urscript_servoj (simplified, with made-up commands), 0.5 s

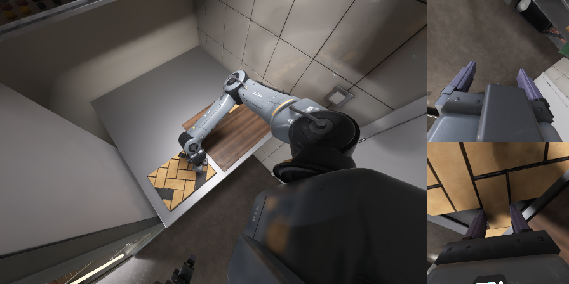R joints 59 42 -101 106 -65 -31 -51, 336 -193 33, 0 0 -100, 35 -94 0, 51. L joints -46 1 -4 130 17 -83 -13, 170 250 37, 0 0 -100, 0 -100 0, 94. Torso joints 613. Base. Head -64 67. Camera 185 -52 842, 17 -35 -92, -90 -43 0
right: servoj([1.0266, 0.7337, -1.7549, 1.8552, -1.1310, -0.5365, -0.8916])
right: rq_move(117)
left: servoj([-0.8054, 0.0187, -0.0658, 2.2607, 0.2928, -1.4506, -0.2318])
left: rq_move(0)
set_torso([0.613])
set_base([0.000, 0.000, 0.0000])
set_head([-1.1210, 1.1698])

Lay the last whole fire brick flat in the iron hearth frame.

right: servoj([1.0214, 0.7308, -1.7569, 1.8465, -1.1207, -0.5389, -0.9002])
right: rq_move(69)
set_base([0.000, 0.000, 0.0005])
set_head([-1.1195, 1.1697])
